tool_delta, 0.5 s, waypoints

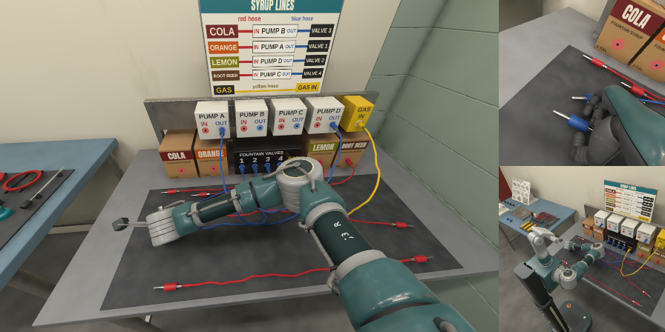R -272 566 310, -26 96 -8, -14 4 99, 17, tips 17 25 106, 17 69 107, 6 44 74, -10 40 66, -22 39 59. Base. Head -6 41. Camera 568, 0 66 75, 100 0 0

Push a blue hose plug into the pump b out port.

R500500500500500500493t501505500i501495500m500500500r500500499l501501500 B500500500 E500500
